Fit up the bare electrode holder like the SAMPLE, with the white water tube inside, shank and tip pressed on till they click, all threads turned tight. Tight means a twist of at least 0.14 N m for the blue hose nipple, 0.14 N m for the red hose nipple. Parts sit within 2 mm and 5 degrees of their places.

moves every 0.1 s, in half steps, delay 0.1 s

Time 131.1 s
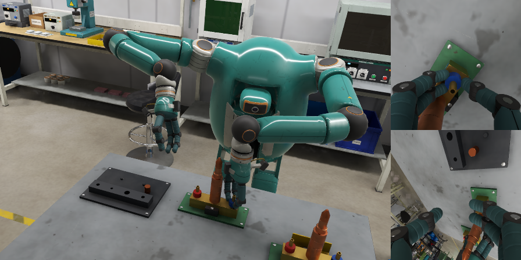C528 R490626463509578438546552572039t500472645i512527647m488527647e436574556 L541655441500600500513500401015t500515644i512483646m488482646e614596456

L500498500499602502500t500465476i500532483m500530485
L503500499500486500500t500466477m500527486
Li500535483m500524488
Li500535482m500523488
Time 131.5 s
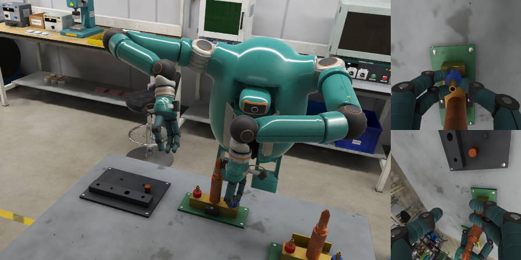C528 R490626463509578438546552572039t500472645i512527647m488527647e436574556 L540655441499600500469500405012t500513643i512481646m488488645e614595456

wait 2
L505498499t500472483i500529487m500519491
L505496499t500488495i500512496m500507497
Lt500501500i500499500m500499500
L505490499500500500500t500502500i500498500m500498500
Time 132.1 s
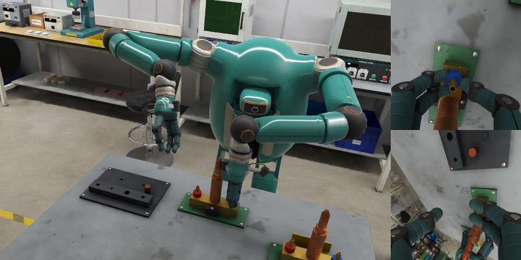C528 R490626463509578438546552572039t500472645i512527647m488527647e436574556 L540655441499600500480500402013t500514644i512481646m488487645e614595456

L508468498500508500500t500503500i500497500m500497500
L511446497497514501500t500503500i500497500m500497500
L518442497490514508500t500509501i500493500m500490500
L530452497484510514500t500510501i500495500m500490501
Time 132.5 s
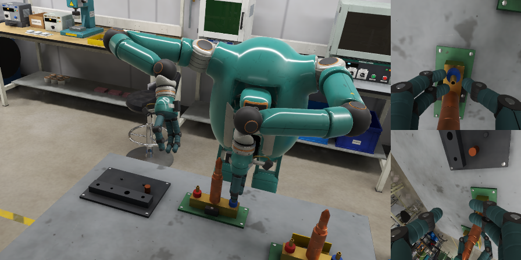C528 R490626463509578438546552572039t500472645i512527647m488527647e436574556 L542646440497600497472497404023t500519644i512476647m488482646e618591455

L540460496480504521500t500508501m500491501
L547464496476500523500t500505501
L551468496475500525500i500499500
L549466497475500525500
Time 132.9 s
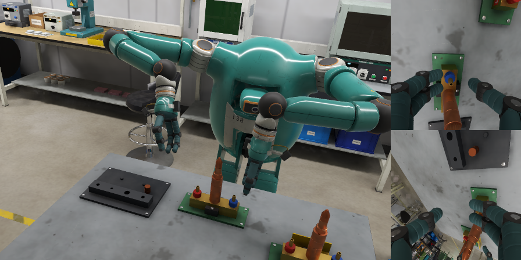C528 R490626463509578438546552572039t500472645i512527647m488527647e436574556 L550639439483597483472479407037t500527645i512473647m488473646e632588455

L549468497475500525500
L549468497475500525500t500501500
L549470497475500525500
L547470496475500525500
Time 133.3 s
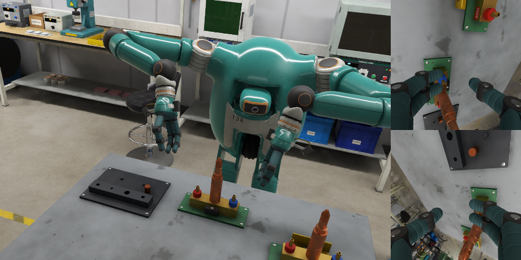C528 R490626463509578438546552572039t500472645i512527647m488527647e436574556 L560632439465587466478457413038t500528645i512473647m488473646e652587459

L538476495480500521500
L527482498484500514500
L513492498
hold
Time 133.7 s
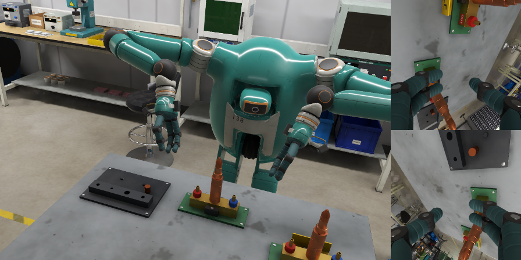C528 R490626463509578438546552572039t500472645i512527647m488527647e436574556 L567627438454576454484442420039t500529645i512473647m488473646e669587466

L500500500
hold
hold
hold
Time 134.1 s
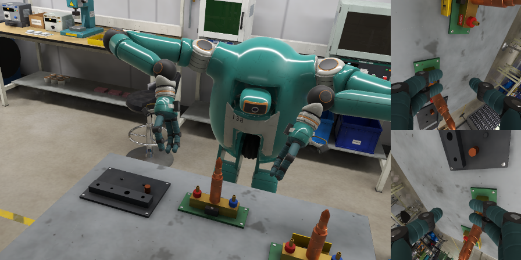C528 R490626463509578438546552572039t500472645i512527647m488527647e436574556 L567627438454576454484443420039t500529645i512473647m488473646e669587466

hold
hold
hold
hold
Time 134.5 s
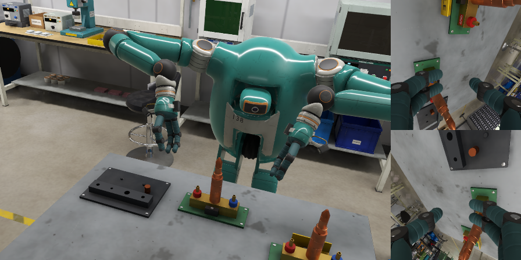C528 R490626463509578438546552572039t500472645i512527647m488527647e436574556 L567627438455576454484443420039t500529645i512473647m488473646e669587466

done
